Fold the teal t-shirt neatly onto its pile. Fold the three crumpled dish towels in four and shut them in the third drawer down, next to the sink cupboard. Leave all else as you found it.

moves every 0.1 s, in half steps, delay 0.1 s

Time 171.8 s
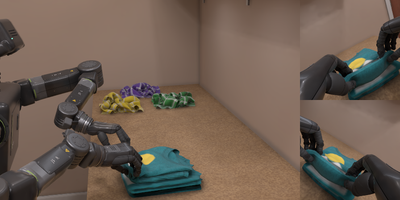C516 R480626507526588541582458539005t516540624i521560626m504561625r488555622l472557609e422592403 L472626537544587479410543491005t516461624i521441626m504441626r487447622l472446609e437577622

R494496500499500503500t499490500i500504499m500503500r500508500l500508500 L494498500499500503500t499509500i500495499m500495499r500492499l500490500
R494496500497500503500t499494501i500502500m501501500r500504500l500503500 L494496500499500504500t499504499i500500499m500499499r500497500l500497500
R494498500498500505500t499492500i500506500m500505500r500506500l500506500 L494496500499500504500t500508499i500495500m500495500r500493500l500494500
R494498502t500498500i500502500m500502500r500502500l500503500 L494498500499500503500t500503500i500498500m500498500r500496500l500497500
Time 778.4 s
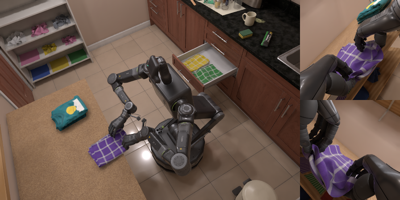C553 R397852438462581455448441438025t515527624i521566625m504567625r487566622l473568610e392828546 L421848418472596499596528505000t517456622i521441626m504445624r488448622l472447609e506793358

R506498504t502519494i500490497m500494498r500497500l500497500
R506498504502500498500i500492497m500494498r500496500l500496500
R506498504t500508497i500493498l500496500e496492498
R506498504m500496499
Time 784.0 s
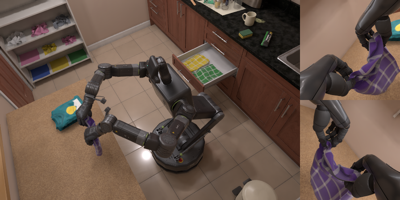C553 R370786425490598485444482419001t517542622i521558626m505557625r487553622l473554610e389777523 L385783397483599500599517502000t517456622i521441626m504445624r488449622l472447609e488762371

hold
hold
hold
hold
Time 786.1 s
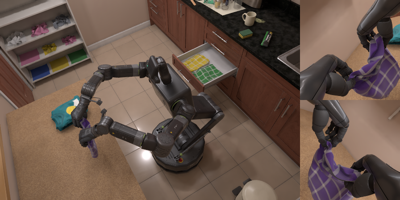C553 R363784421487597481444477421001t517542622i521558626m505557625r487553622l473554610e389777521 L377781394476597499597524502000t517456622i521441626m504445624r488449622l472447609e485762373

R472496488492502504500 L470498488500500510500
R472498486494502504500 L470500484500498508500
R470500484494502506500 L466500482500498508500
R464506484494502506500i499488495e502504484 L462504482498498508500
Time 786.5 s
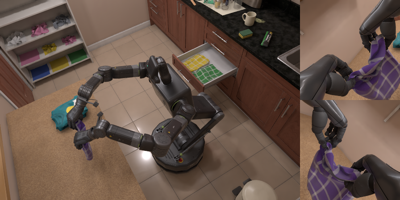C553 R356784417483596476444471422001t517542622i521558626m505557625r487553622l473554610e389779518 L370781390470596499595530504000t517456622i521441626m504445624r488449622l472447609e481764374

R460510484494502506500e502506482 L460514482498498508500
R462516482492502504500e502514482 L464518484500498508500
R470522484494502504500 L474522486500498508500
R484526492496502504500 L492526494
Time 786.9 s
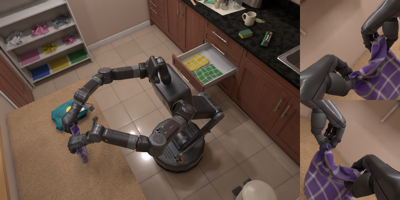C553 R349786413480594473444466424001t517542622i521558625m505557625r487553622l473554610e390780515 L362783386466594498594534504000t517456622i521441626m504445624r488449622l472447609e476767376

R498530502 L508532504500498502500
R514534510498502502500 L522534512500498502500
R522542514 L532542518
R528546516 L536546520e530508480
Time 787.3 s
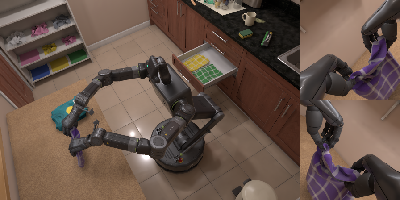C553 R346794412477593471444463426001t517542622i521558625m505557625r487553622l473554610e389785517 L362791385463593498593537506000t517456622i521441626m504445624r488449622l472447609e478770373

R532548518 L538548522500498500500
R534548518500502500500 L538546522
R532542518498502500500e494522528 L536542520500498502500
R532542520 L536542520
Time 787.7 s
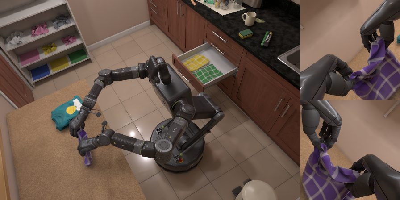C553 R353804415477593470443462427001t517542622i521558625m505557625r487553622l473554610e386792523 L369801390462593497592538507000t517456622i521441626m504445624r488449622l472447609e485772368

R534542520498500500500 L538544522
R536540520498502502500 L538542522500500502500
R536540520 L538540520
R538540520 L538540520
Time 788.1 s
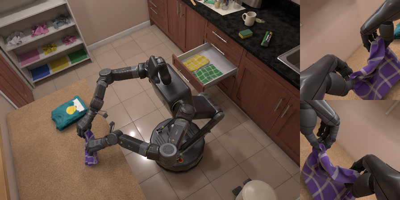C553 R360814419475592469443460428001t517542622i521558625m505557625r487553622l473554610e385797530 L377811394461592497592539507000t517456622i521441626m504445624r488449622l472447609e491777365

R536538520500500500500 L538540522500498500500e516520490
R536538520498500502500 L538540522500498502500e518520490
R536538520 L538536522e518522490
R536536520498502500500 L536538520500500502500e514526492
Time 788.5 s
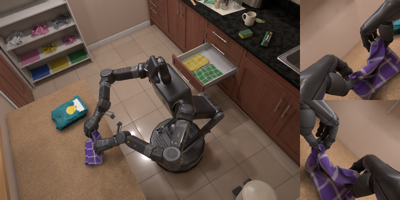C553 R367822423475591468443459429001t517542622i521558625m505557625r487553622l473554610e386803534 L384819398460592496591540508000t517456622i521441626m504445624r488449622l472447609e496781362

R534534520498502502500 L536536518e516524492
R532534518 L536534520500500502500
R532534518498500502500 L536534520498498502500
R532530518 L534532520
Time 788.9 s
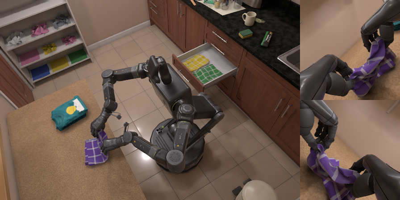C553 R375831427473590467443457430001t517542622i521559625m505557625r487553622l473554610e386809538 L393829402458591496590542509000t517456622i521441626m504445624r488449622l472447609e500787360

R532532518 L532532518500500502500
R530528516498502500500 L532528518500500504500
R530526516498502502500e504518510 L532528518
R530524516498500502500e504514510 L530524516500500502500
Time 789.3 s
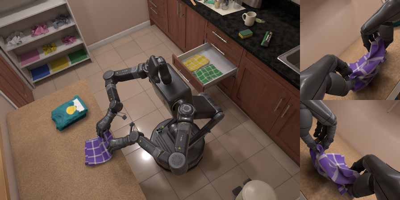C553 R381838431472590466443456431001t517542622i521559625m505557625r487553622l473554610e387815541 L400836406456590495589544509000t517456622i521441626m504445624r488449622l472447609e503793359

R528522516 L530524516500500502500
R528520516498500502500 L530522518500500502500
R528518516 L528520516500498504500
R528518516498500502500 L526520516e508514498
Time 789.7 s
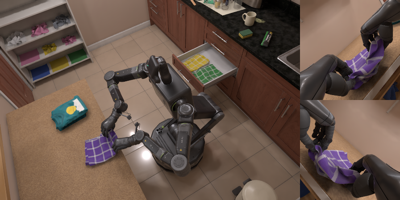C553 R387843434470589465443454432001t517542622i521559625m505557625r487553622l473554610e388819543 L406841409455589495588546509000t517456622i521441626m504445624r488449622l472447609e505798358

R526516514498500502500 L526518516498500502500e506510498
R526516514496500502500 L528516516498502504500e510516500
R526516516 L528518514500500504500e512518498
R526514516498500502500 L526516514
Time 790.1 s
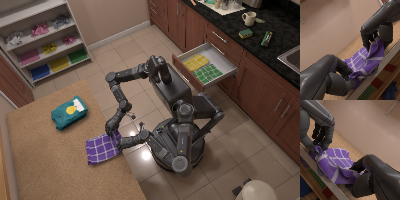C553 R393847437469588463444452433001t517542622i521559625m505557625r487553622l473554610e390823544 L412846412452588495587548509000t517456622i521441626m504445624r488449622l472447609e507801358

R524512514498500502500 L524514514500500502500
R516508508 L516508510
R506502504
hold
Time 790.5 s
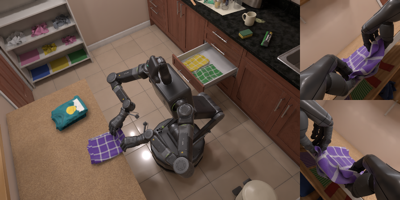C553 R397850439468587462444450434001t517542622i521558625m505558625r487553622l473554610e391826546 L416849415450587495586550509000t517456622i521441626m504445624r488449622l472447609e509804358

hold
hold
R500498502498500502500t500510497i500490497m500496499
R500500502496500504500t499508498i500491498m500497499
R500502502496500504500t499504499i500494498m500498499r500502500l499502500
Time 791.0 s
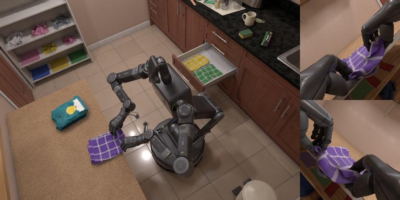C553 R397850439468586461445449434001t517542622i521558625m504558625r487553622l473554610e391827546 L416849415451587495586550509000t517456622i521441626m504445624r488449622l472447609e509804358

Rt498497501i499499499m500500499r500505500l499506500
R500500502496500502500t498489502i499506500m500506500r500511500l500508500
R500500502496500504500t498493501i500502500m500502500r500506500
R500500504496500504500t499489500i500507500m500507500r500508500l500507500
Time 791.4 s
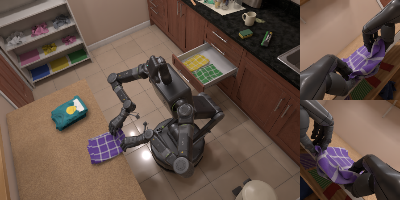C553 R397850439466585459446447435007t516537624i521559625m504559625r487558622l472560609e392828547 L416849415451587495586550509000t517456622i521441626m504445624r488449622l472447609e509804358

R498500506t499497500i500502500m500501500r500502500l500503500
R498502506498500502500t500494500i500506500m500506500r500506500l500507500
R498500506496500502500t500498500i500503500m500503500r500503500l500504500
R498500506496500502500t500493500i500507500m500508500r500508499l500508500e500496508
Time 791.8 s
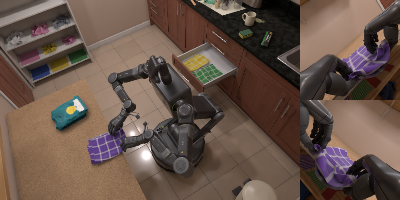C553 R397851440464583457447444436021t515529624i521565625m504564625r487565622l473567610e393829548 L416849415451587495586550509000t517456622i521441626m504445624r488449622l472447609e509804358

R496500506t500498500i500502500m500502500r500502499l500502500e500496508
R496500504498500502500t500494500i500506500m500506500r500506500l500506500e502500508
R496500508498500502500t500498500i500502500m500502500r500502500l500502500e504502512
R488500524498500502500t500495500i500505500m500505500r500505500l500505500e504494530
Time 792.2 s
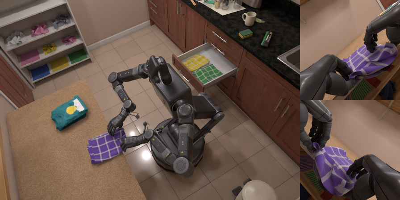C553 R396851441463582456448442437032t515524624i521570625m504571625r487571621l472573610e393829550 L416849415451587495586550509000t517456622i521441626m504445624r488449622l472447609e509804358

R480498542t500498500i500502500m500502500r500502500l500502500e505484552
R475498548t500497500i500503500m500503500r500503500l500503500
R475496548502500498500t500497500
R480498540
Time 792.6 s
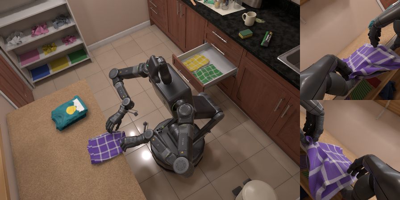C553 R392851448462581455448441438040t515520624i521575625m504575625r487575621l473577610e394826560 L416849415451587495586550509000t517456622i521441626m504445624r488449622l472447609e509804358

R484494528502500498500t500499500m500499500
R488482514510500490500m500499500r500499500
R490468504520500484500t500502500i500499500m500499500l500499500
R490456496526498480500t501505500i500497500e470432474
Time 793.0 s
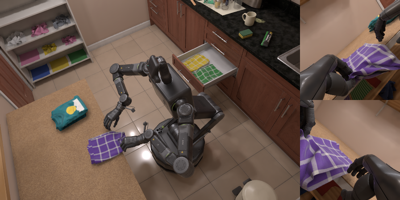C553 R388850454466584458446446435043t515518624i521576625m504575625r487576621l473578610e395821567 L416849415451587495586550509000t517456622i521441626m504445624r488449622l472447609e509804358

R490450494528498478500t500502500i500498500m500499500r500499500l500500499e470424470
R488460490526498478500t500503500i500498500l500499500
R484476484526496480500t500499500i500499500m500501500r500499500l500499500
R478486472524496480500i500501500m500499500
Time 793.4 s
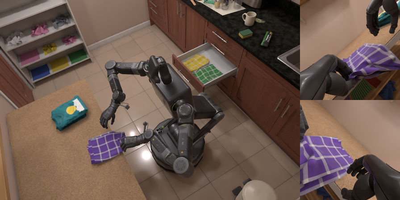C553 R385842453480595476440468426038t515521624i521573625m504574625r487575621l473578609e389807560 L416849415451587495586550509000t517456622i521441626m504445624r488449622l472447609e509804358

R472490462524496480500i500501500
R470494454522496482500
R469494448520498486500i500499500m500501500r500499500l500499500
R469494446518498488500m500500501
